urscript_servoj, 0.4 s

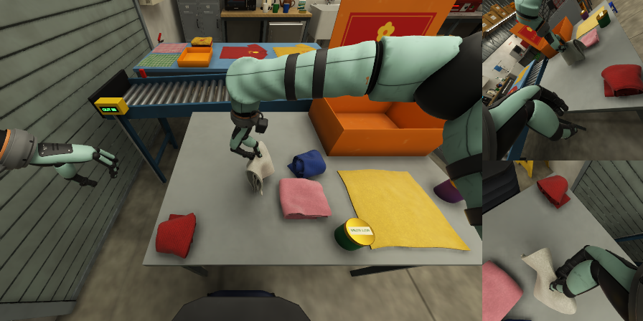R joints 122 37 -97 86 140 -89 6, 510 -35 132, -2 -60 -80, 3 80 -60, 2, tips 13 25 105, 18 40 105, 3 39 105. L joints 69 120 -55 129 140 -50 -16, 414 314 169, 0 1 -100, -64 77 0, 26, tips 13 -20 104, 17 -59 105, 3 -59 105. Torso joints 150. Base. Head 0 36. Camera 212 1 474, 64 0 -77, 0 -100 0
servoj([2.1335, 0.6458, -1.6981, 1.4925, 2.4363, -1.5529, 0.1094]) # right
rq_move(250) # right
set_thumb([0.013, 0.025, 0.105]) # right
set_index([0.018, 0.040, 0.105]) # right
set_middle([0.003, 0.039, 0.105]) # right
servoj([1.2014, 2.0942, -0.9645, 2.2510, 2.4466, -0.8709, -0.2712]) # left
rq_move(171) # left
set_thumb([0.013, -0.020, 0.104]) # left
set_index([0.017, -0.059, 0.105]) # left
set_middle([0.003, -0.059, 0.105]) # left
set_torso([0.150])
set_base([0.000, 0.000, 0.0000])
set_head([0.0012, 0.6209])

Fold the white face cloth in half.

servoj([2.1601, 0.5322, -1.7322, 1.4051, 2.4723, -1.5986, 0.1459]) # right
rq_move(254) # right
set_thumb([0.019, 0.068, 0.081]) # right
set_index([0.014, 0.013, 0.088]) # right
set_middle([0.006, 0.025, 0.096]) # right
servoj([1.2028, 2.0960, -0.9637, 2.2515, 2.4490, -0.8721, -0.2713]) # left
rq_move(170) # left
